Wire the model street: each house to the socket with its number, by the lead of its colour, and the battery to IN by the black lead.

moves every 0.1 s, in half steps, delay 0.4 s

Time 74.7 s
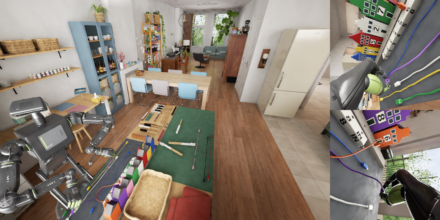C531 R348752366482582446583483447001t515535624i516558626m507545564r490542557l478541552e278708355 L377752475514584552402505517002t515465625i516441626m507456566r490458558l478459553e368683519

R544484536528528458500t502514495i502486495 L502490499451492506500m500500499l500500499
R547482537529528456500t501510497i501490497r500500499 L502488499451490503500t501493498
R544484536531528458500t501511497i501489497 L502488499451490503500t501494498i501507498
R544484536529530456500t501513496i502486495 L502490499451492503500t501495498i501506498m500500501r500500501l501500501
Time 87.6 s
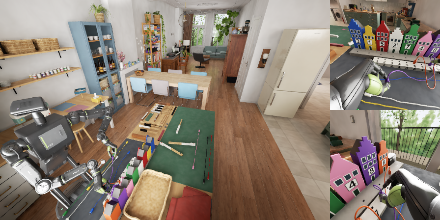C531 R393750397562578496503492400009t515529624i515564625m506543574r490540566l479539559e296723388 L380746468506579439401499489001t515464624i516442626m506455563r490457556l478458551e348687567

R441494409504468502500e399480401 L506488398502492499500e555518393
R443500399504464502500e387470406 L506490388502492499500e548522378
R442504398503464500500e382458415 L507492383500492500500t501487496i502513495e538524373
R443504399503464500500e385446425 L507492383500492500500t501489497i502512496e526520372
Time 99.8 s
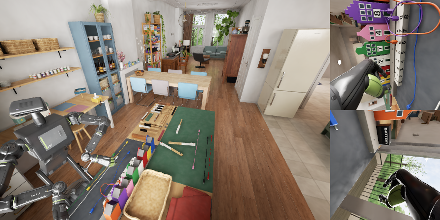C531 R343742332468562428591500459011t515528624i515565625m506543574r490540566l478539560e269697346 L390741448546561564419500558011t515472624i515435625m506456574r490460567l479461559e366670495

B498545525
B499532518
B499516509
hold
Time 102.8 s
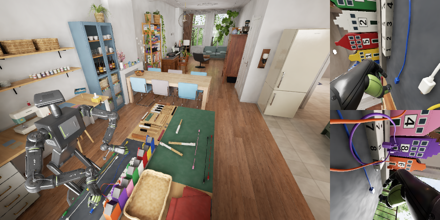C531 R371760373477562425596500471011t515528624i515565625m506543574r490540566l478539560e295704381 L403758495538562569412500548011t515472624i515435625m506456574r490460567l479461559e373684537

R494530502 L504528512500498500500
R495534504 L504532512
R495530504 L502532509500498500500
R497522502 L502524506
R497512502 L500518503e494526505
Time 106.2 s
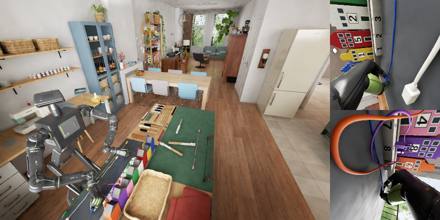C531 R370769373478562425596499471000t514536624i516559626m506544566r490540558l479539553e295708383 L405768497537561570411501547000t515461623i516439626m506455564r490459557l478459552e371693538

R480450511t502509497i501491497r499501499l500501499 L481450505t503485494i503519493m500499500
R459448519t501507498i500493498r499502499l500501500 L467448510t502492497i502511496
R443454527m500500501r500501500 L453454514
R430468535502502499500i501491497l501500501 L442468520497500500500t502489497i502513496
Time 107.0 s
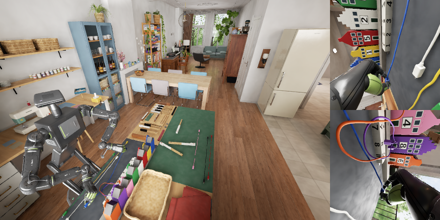C531 R360757378478562425596500471001t515535624i516559626m506545563r490543556l478542551e290703378 L396756499537562569412500547001t516463624i516440625m506455563r490457556l478458551e373687542

R541486565528522468500i503481493l500500499e538522526 L505488526459486509500t501490497i501511497
R552488566531524465500t501511496i501488496m500500499r499501499 L514488527455486510500i501511496
R556486565533526464500t501509497i501490497 L515486526453486509500t502489496
R555484566533526464500t501508498i501491497 L513486526453486509500
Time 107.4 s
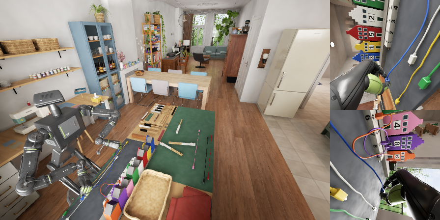C531 R352754388480571433593493464001t515536624i516558626m506545563r490542557l479542552e285704377 L387753504532572561410504543000t516463624i516441626m506455563r490457556l478458551e373686548

R554486565531524462500t502510497i502490497 L513486526453486509500
R555488563531524462500t502511496i502488496 L515488526453486509500e467494590
R555488563531524462500t501510497i501491497 L514490527452486510500e460492588
R554488565531524462500t501511497i501489497 L514490527452486510500e455494584
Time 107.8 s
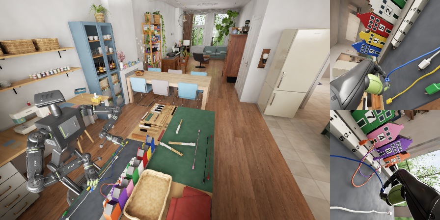C531 R364752403490589456580481444001t515535624i516559626m507545563r490543556l478542551e293710383 L389752508522591537405510530001t516463624i516440625m506455563r490457556l478458551e371685567

R552490563531524462500t501514496i502486495 L514490527453486509500e451496580
R552492563531524462500t502515495i503484494 L513490526453486509500
R552490563531524462500e527522553 L511490524452486510500
R552492563533524461500t502514495i503486495e526522556 L511490524452486510500
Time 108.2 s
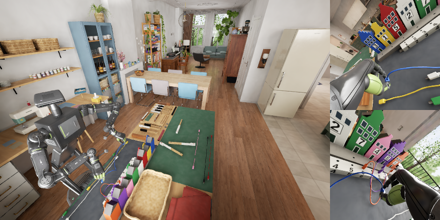C531 R377750418509597479562478425001t515535624i516558626m507545563r489543556l478542551e301716393 L392750513513599504402512516001t516463624i516440625m506455563r490457556l478458551e364684587

R554492562531524462500t501511496i501489496e524522560 L514492524453486509500
R557494559530522466500t501509497i500491497e524518563 L512494521458486508500
R561496551526520469500t501508498i500492497e528510562 L509494518463488509500t500489496
R563506537520516477500m500500501l500500501e528502555 L506496513472492507500
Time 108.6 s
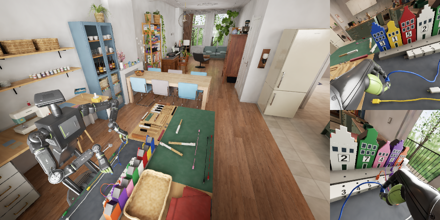C531 R389748433534594499541484410001t515536624i516558626m507545562r489543556l478542551e307722404 L395749517508595470400509502001t516463624i516440625m506455563r490457556l478458551e353683603

R563512524513510484500t502511497i502490497 L505496509480494503500
R553518512507504489500t502513496i502488496
R537524501t502515495i502486495l501500500
R519520498t502515495i502485495 L496496498500500500500
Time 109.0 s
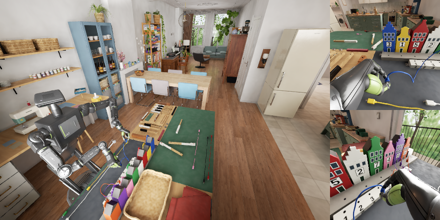C531 R403748446555583511524497403002t515535624i516558626m507545562r489543556l478542551e312726417 L398747521507583444400502490001t515463624i516440625m506455563r490457556l478458551e343682611

R504514499500500500500t502513496i502487496m500500499
R499508498t502511496i502488496
R496502498t501506498i501493498
Rt501505498i501494498m500500502r500499501l500499501 L499498498
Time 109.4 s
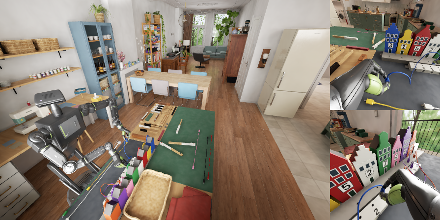C531 R414752449560579512520500402001t515536624i516559626m507545563r489543556l478542551e317725425 L399747522507579439401500488001t515463624i516440625m506455563r490457556l478458551e341682613

Rm500499503r500499502
Rt501507498l501499502
Rt501510497i501491497m500500501l501500501
Rt502512497i502489497m500501499r500500499l500501500
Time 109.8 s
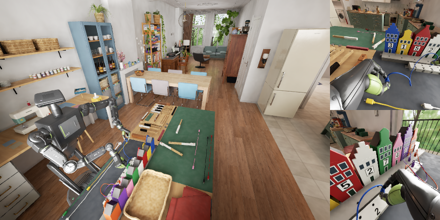C531 R414754449560579513520500402002t515535624i516559626m507545562r489543556l478542551e317725427 L399747522507579439401500488001t515463624i516440625m506455563r490457556l478458551e341682613

Ri502489496r500501498l500501499
Rt501511497m500500498
Rt501510497i501489496m500500499l500500499
R498498497t501509497i501491497m500500499
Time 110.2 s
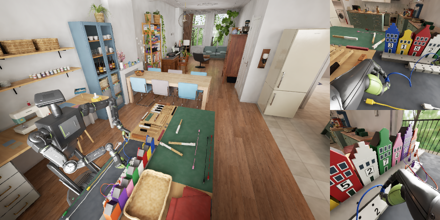C531 R414754449560579512520500402001t515535624i516558626m507544565r490542558l478541553e317725426 L399747522507579439401500488001t515463624i516440625m506455563r490457556l478458551e341682613

R498498494 L496496498
hold
L498496497
hold
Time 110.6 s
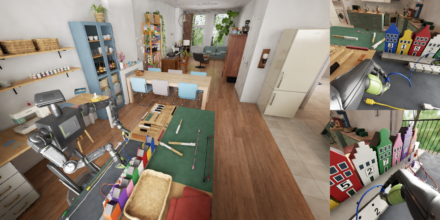C531 R414754449560579512520500402001t515535624i516558626m507545563r490543556l478542551e317725426 L399747522507579439401500488001t515463624i516440625m506455563r490457556l478458551e341682613

hold
hold
R500500500499500498500t501513496i502488496
R500502500498500497500i502487496
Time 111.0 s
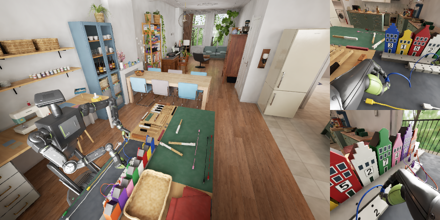C531 R414754448560579512520500402001t515535624i516558626m507545563r490543556l478542551e316725426 L398747521507579439401500488001t515463624i516440625m506455563r490457556l478458551e341682613

R500504500
R499506498
R497506500
R497506500
R497506500
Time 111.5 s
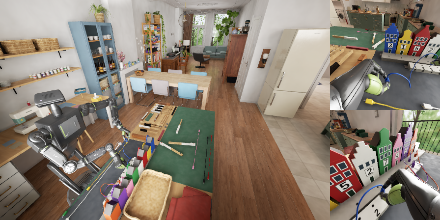C531 R415755449561578511520498402001t515536624i516558626m507545563r490543556l478542551e316725426 L399747522507579439401500488001t515463624i516440625m506455563r490457556l478458551e341682613

R496506498
R494510499
R494514499t502516494i503484494 Lt502488496
R494518499500500500500t502518493i503482493
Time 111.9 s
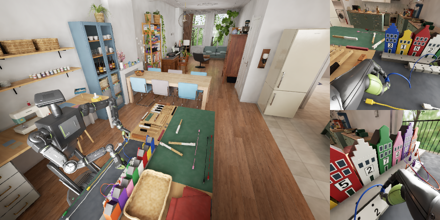C531 R415756449561578512520499402001t515536624i516558626m507545563r490543556l478542551e316726427 L399747521507579439401500488001t515463624i516440625m506455563r490457556l478458551e341682613

R494522499t502521492i504479491
R494522499t501523491i504476490
R497518500t501525489i502474487
Rt501526488i498473486
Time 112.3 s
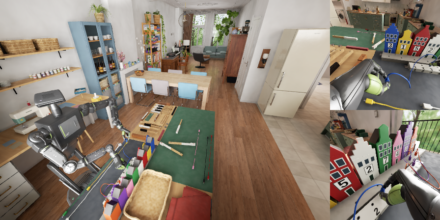C531 R415757449562578511520498402000t516536624i516558626m507545563r490543556l478542551e316726427 L398747522507579439401500488001t515463624i516440625m506455563r490457556l478458551e341682613

Rt504526489i503473487
R496508495
R499502496
R500502497e506494498
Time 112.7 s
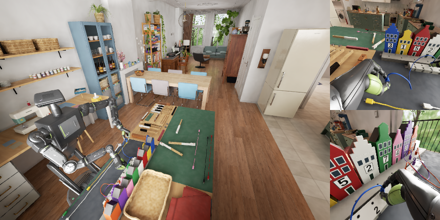C531 R415758449563577512521498402000t515537624i517558626m507545563r490543556l478542551e315727427 L398747522507579439401500488001t515463624i516440625m506455563r490457556l478458551e341682613

hold
hold
hold
Rt502514495i502486495
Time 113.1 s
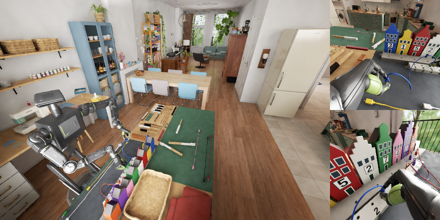C531 R415758449562578512520498402000t515536624i516557625m507545563r490543556l478542551e315727427 L399747521507579439401500488001t515463624i516440625m506455563r490457556l478458551e341682613

R495504497t500501500i500499500
Rt500498500i500502500
Rt500496500i500504500
Rt500495500i499505500m500500502r500499502l500500501
Rt500495500i499505500m500497504r500500504l500500503
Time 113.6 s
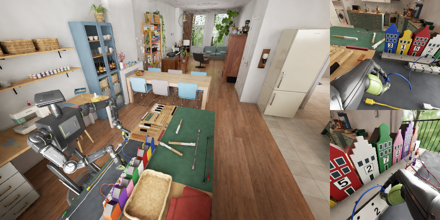C531 R415758449562578512520498402000t515536624i516558625m507545563r490543556l478542551e316726427 L399747522507579439401500488001t515463624i516440625m506455563r490457556l478458551e341682613

Rt500498500i499502500m500500505r500499504l501499504
R497496500m500500504l502497504
Rm500500502r500497504l501498504
Rm499501504r500498504
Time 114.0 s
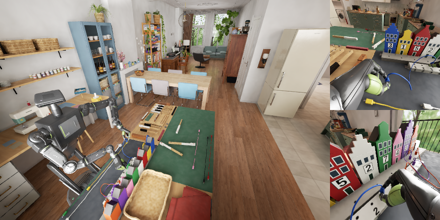C531 R415759449561578512520499402007t515531624i516562626m507545563r490543557l478542552e316726427 L399747521507579439401500488001t515463624i516440625m506455563r490457556l478458551e341682613

hold
Rm500501503r500500502l500500502
R499494498m500500502r500500502
R500486500
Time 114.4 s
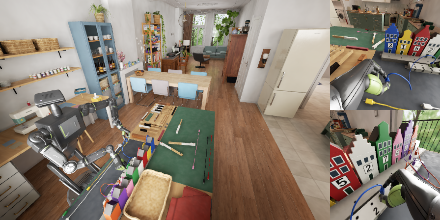C531 R415759449561578511520498402010t515529624i515564626m507544568r490541562l479539557e316726427 L399747522507579439401500488001t515463624i516440625m506455563r490457556l478458551e341682613

R502478499m500500502l501500500
R502474499
R502478499m500499501
hold
